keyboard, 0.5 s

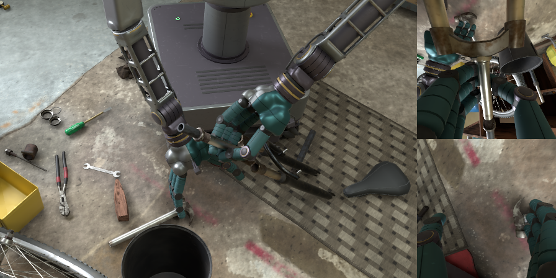R 89 1312 879, 43 88 -23, -87 32 -38, 202, tips 0 -120 231, 37 118 234, 0 117 234, -37 117 234. L 115 1001 801, -61 74 -30, 34 -10 -94, 0, tips 0 10 231, 37 -6 235, 0 -12 235, -37 -1 232. Camera 1402, 5 76 65, 100 -7 0

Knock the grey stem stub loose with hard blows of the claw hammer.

R> d2 w6
